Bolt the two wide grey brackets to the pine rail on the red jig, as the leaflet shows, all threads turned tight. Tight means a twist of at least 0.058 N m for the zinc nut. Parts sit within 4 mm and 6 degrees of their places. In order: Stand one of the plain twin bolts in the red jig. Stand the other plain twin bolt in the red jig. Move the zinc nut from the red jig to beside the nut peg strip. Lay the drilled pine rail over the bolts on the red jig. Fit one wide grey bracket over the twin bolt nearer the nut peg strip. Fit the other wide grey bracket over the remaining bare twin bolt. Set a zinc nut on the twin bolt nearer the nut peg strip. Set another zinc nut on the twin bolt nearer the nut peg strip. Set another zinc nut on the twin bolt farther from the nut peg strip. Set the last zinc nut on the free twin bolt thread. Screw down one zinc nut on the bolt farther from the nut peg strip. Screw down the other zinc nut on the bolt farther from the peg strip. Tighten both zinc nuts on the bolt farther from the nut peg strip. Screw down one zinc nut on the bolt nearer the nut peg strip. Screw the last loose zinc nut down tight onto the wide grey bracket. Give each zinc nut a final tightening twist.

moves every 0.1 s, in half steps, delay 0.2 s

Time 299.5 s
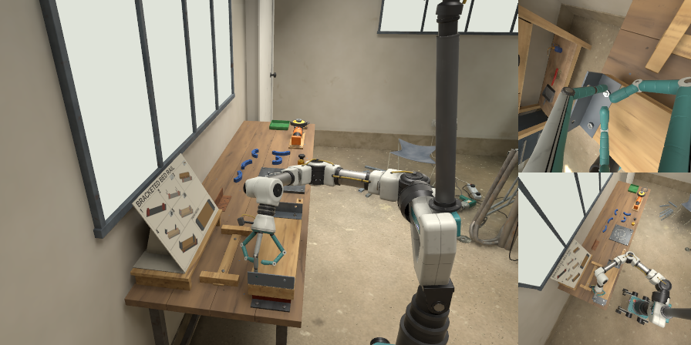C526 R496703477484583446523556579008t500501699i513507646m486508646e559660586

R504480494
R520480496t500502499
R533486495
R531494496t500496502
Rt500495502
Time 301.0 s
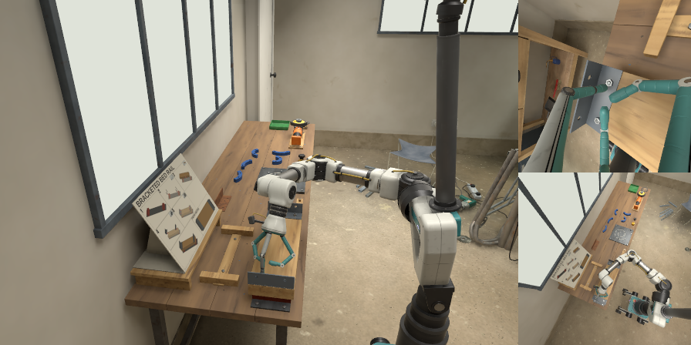C526 R501703477476583449536556574008t500500700i513507646m486508646e562657590

hold
R480500510t500502499
hold
hold
R482500509501504502500t500503499
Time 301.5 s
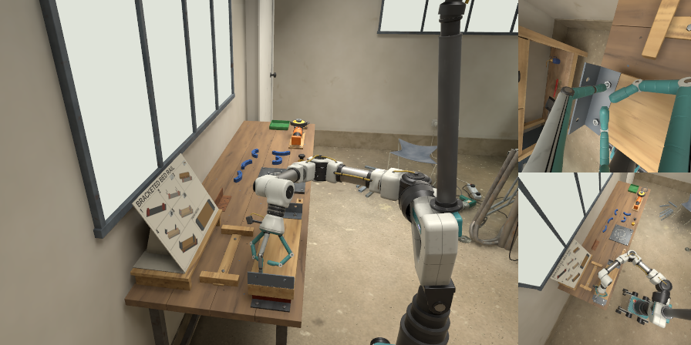C526 R500703478477583449536556575008t500499700i513507646m486508646e562658590

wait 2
R482500509
hold
R480500510t500503500
hold
R480502510
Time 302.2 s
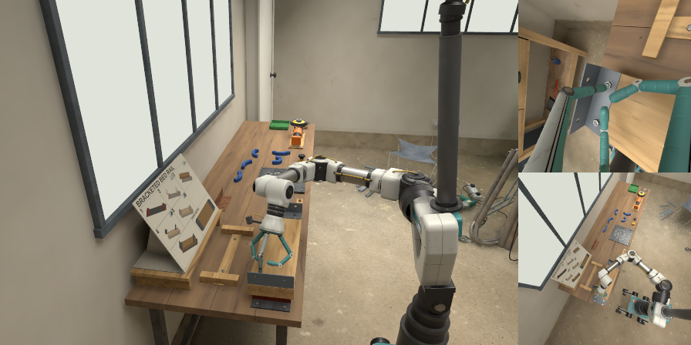C526 R500703477477583449536556574008t500500700i513507646m486508646e561658590

R481502507
Rt500502499
hold
R480502510
R480502508
hold
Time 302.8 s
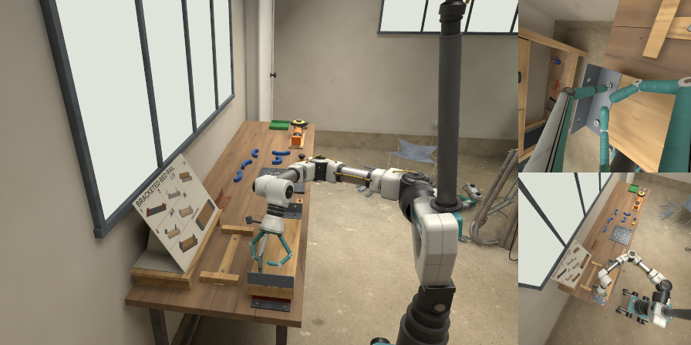C526 R500703477477583449536556574008t500501700i513507646m486508646e561658590

R479502506
R479502506t500499500
R478502504t500499500
R477502503
R485498500
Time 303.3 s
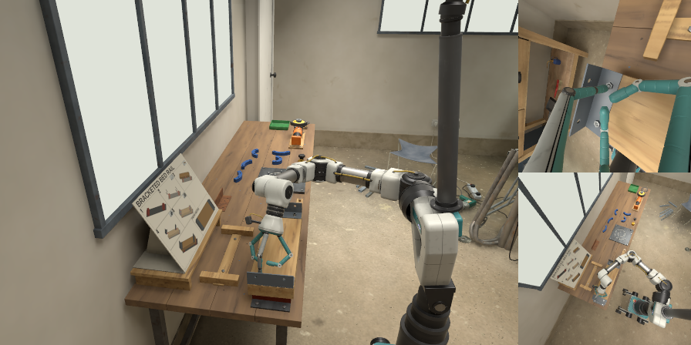C526 R499703477477583449536556574008t500501699i513507646m486508646e561658589

R498492494t500504499
R499486492t500503499
R503480492
R518480491
R532486489t500499501
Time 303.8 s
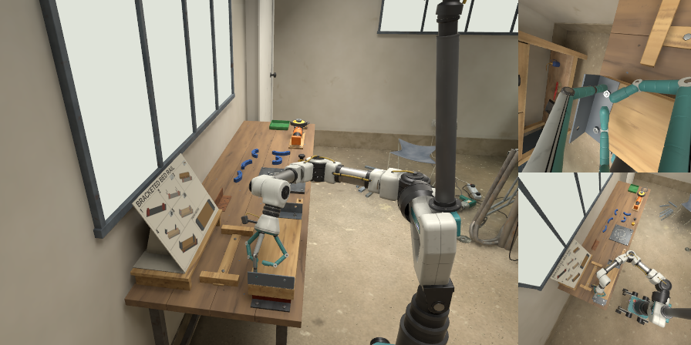C526 R495702477475583449537556574008t500501699i513507646m486508646e560657588

R530494490
hold
hold
hold
R503468501500502500500
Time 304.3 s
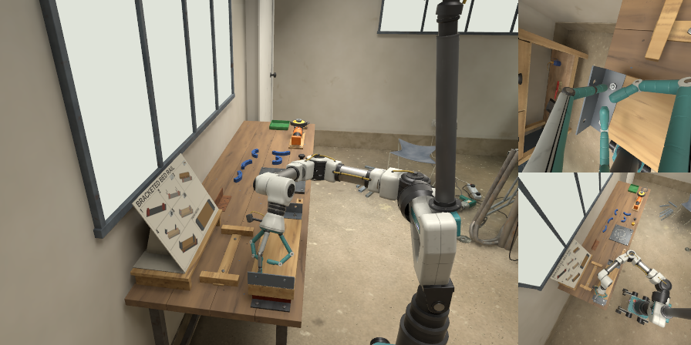C526 R500700476475583449537556574008t500500700i513507646m486508646e560656588

R503442507500508500500
R507432529501528497500
R513446553500550496500
R516462573499566496500
R518472581496572500500
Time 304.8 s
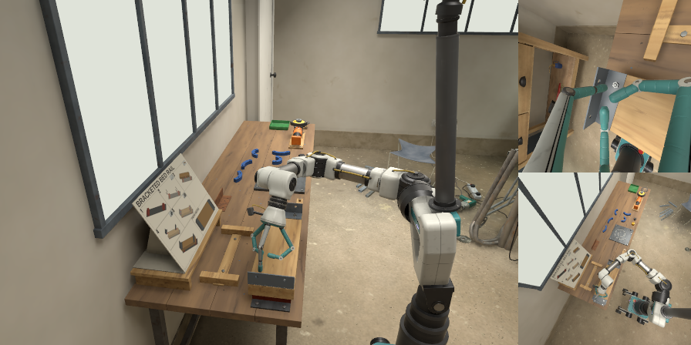C526 R500692479471583452544556570008t500500700i513507646m486508646e562649591

R518478581492572501500e551460553
R516482582491574504500e551466551
R516486582487574505500
R516488582484574504500
R515490585481572501500
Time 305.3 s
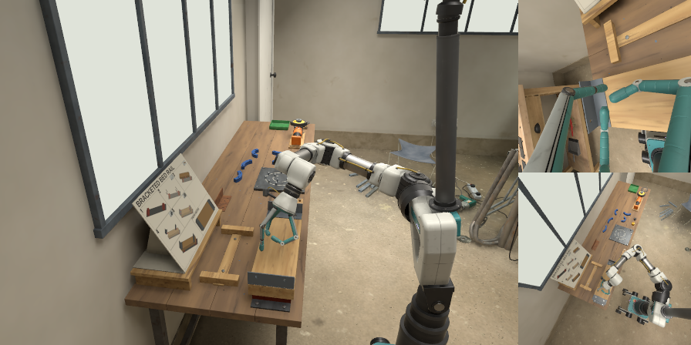C526 R502687496451581467571558539008t500500700i513507646m486508646e571642600

R513490585480572499500
R513492585479574496500
R511494586480574493500
R510496584480574489500e520490513
R508498585483574485500
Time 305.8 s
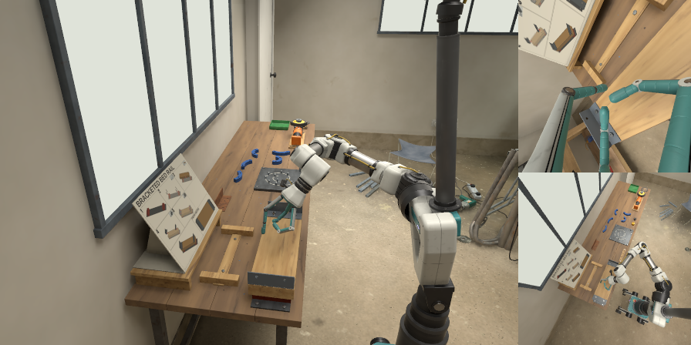C526 R504685519438577490578560483008t500500700i513507646m486508646e580640608

R507500581486574482500
R506502579490572480500
R505502576493572477500
R504504574497572475500
R502506570503572475500e474474474
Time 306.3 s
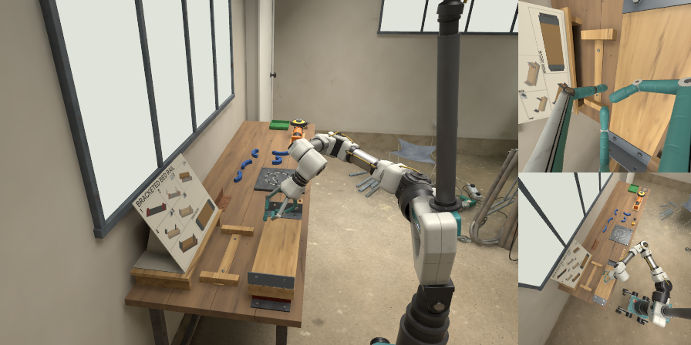C526 R505686539448585513561547436008t500500700i513507646m486508646e580637608

R500512569507572475500e480450471
R500514569513570478500e481430463
R502518568514570481500e481430458
R502526568519570484500e476434451
R501536566523568487500e473442448
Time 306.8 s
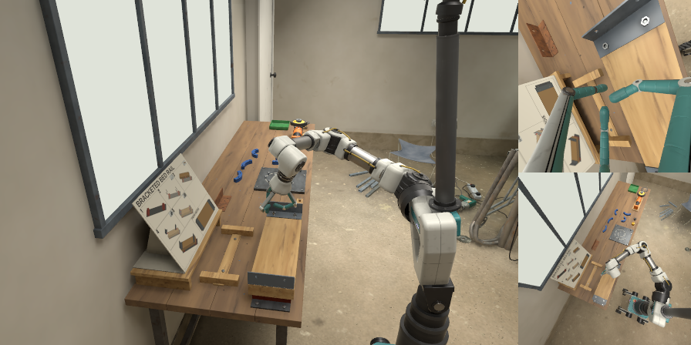C526 R507688555475591534531541414008t500500700i513507646m486508646e576630603

R500546560524560490500e469462450
R500554549522548496500e467496461
R501556534516532498500e471518475
R501550519510518498500
R500528506
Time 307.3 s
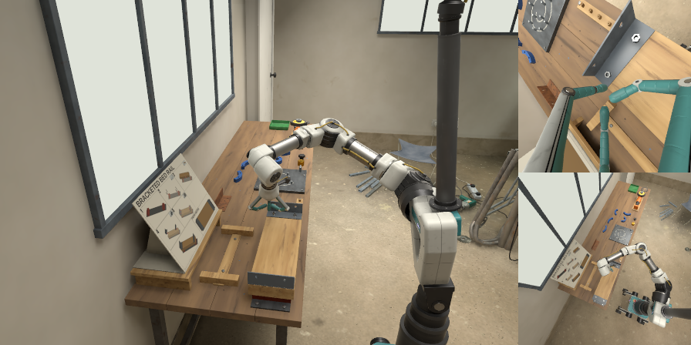C526 R509698571506584554491554416008t500500700i513507646m486508646e569620591

hold
hold
hold
Rt500501499
R504500499
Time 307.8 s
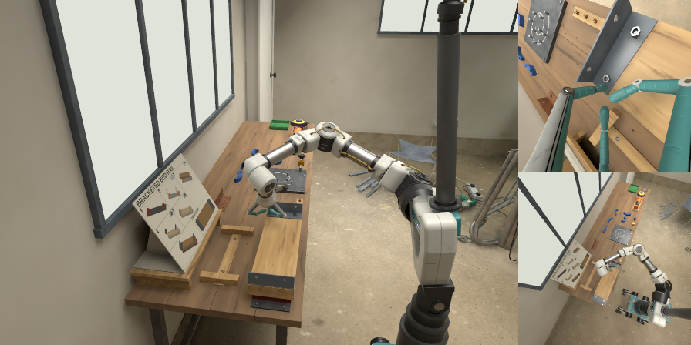C526 R509703573509582556487557419008t500499700i513507646m486508646e568622590

R507496508
R513492516
R524492516
R533494508
R536496492
R533496480
R523496465
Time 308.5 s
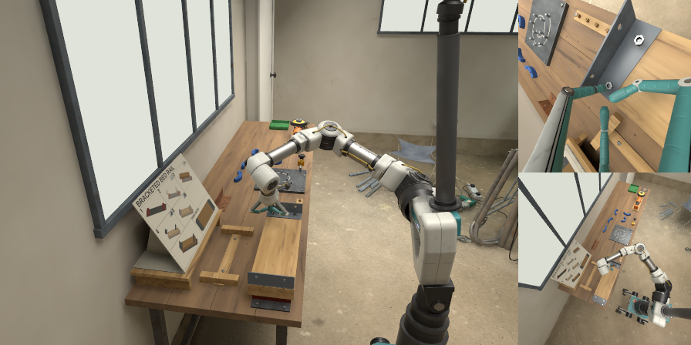C526 R513702576509583556487556419008t500499700i513507646m486508646e571621594

R508496456
R487494456t500506498
R469494465
R462496492t500502500
R464498517t500499501
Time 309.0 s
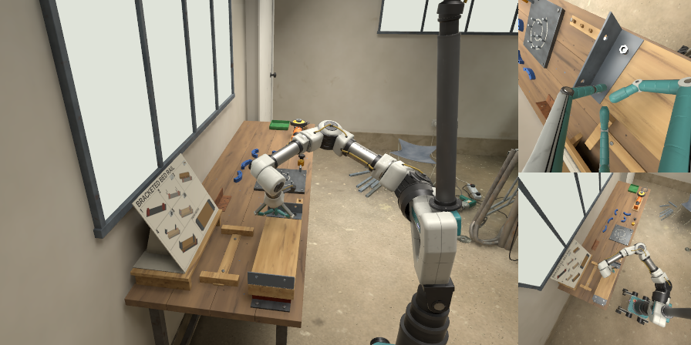C526 R515702570509582556487557419008t500501699i513507646m486508646e568621591

R481498538499500503500
R500500543
R522498532t500499500
R534498514
R536498494
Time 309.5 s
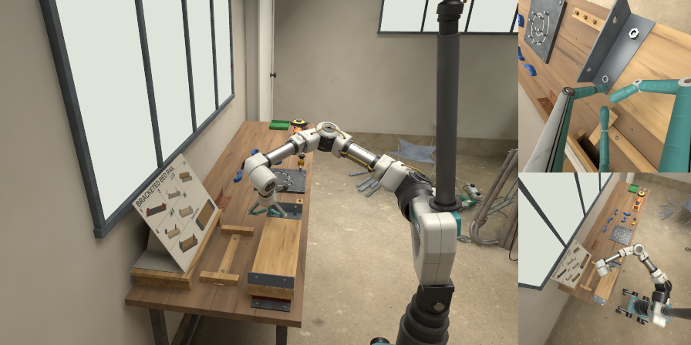C526 R510702575509583555487556418008t500501700i513507646m486508646e570622593

R533498480e506494504
R523496465
R509496458t500505498
R487494458t500506498
R469492465t500507497
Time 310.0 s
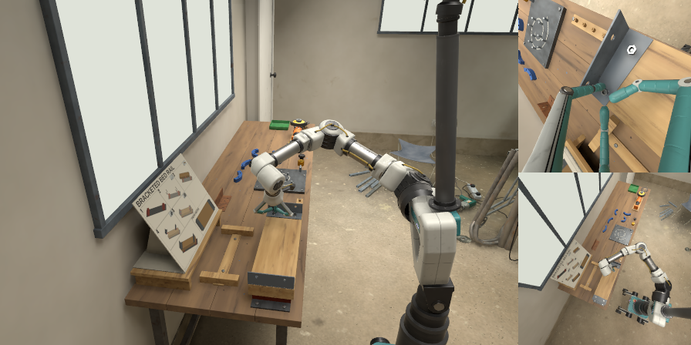C526 R517703574508583555487556418011t500496701i513507646m486508646e571621594

R460496492t500502499
R464498517t500499500
R481500538t500498501
R502500542t500498501
R522500532
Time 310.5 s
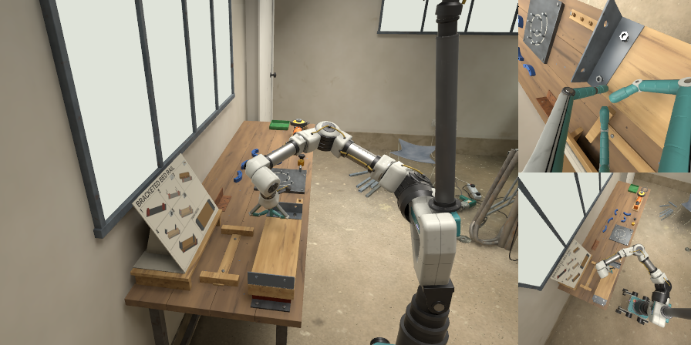C526 R510702571509583555487556418009t500501699i513507646m486508646e568622590

R534498514
R536498494
R533496480
R523496465
R511496457t500505498
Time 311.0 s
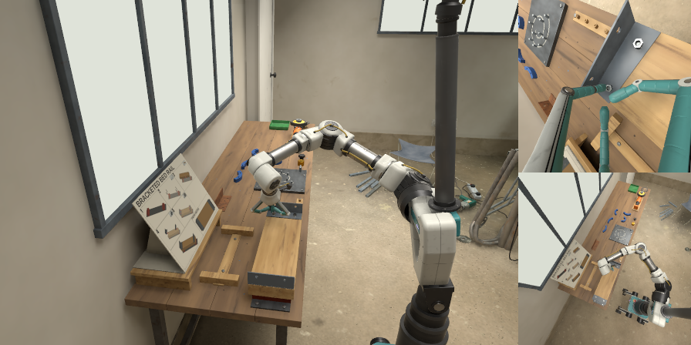C526 R514703576508583555487556418010t500497701i513507646m486508646e572622595

R488494455t500506498
R471492464t500507498
R459494490t500502499
R464498517t500499500
R481500538
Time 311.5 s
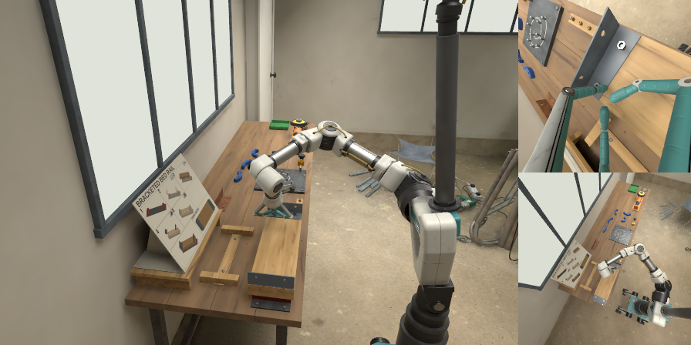C526 R513702569509583555487556418009t500502699i513507646m486508646e568622590

R500500543t500498501e518502523
R522498532e524498527
R534496514e522496523
R536498494e515498516
R533498480
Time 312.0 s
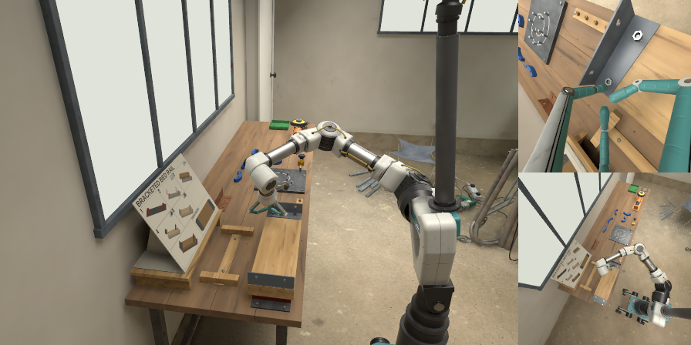C526 R511702576509583555487556418008t500500700i513507646m486508646e571621594

R523498465
R509498458t500505498
R489496457t500506498
R469494465t500506497
R460494492t500501499
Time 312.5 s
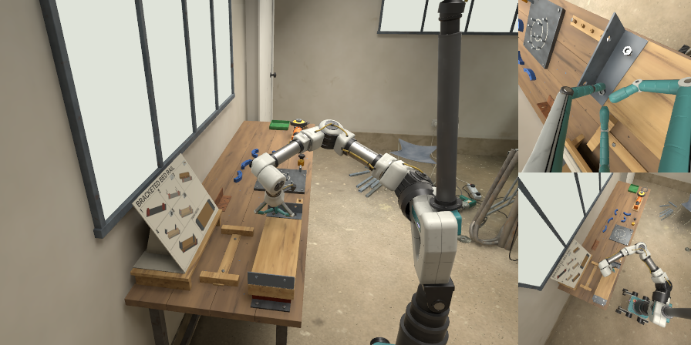C526 R517702573509583555487556418010t500496701i513507646m486508646e571621594

R462496513t500499500
R476498520t500498501
R488498513
hold
hold
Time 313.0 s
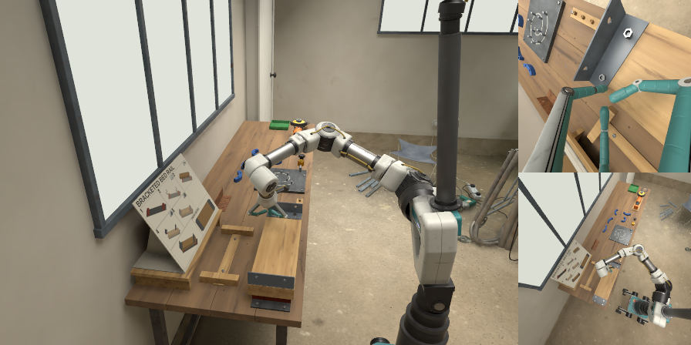C526 R510702571509583555486556418008t500501699i513507646m486508646e567622590

hold
R507498512502500499500
R515500526
R526500526
R534498514
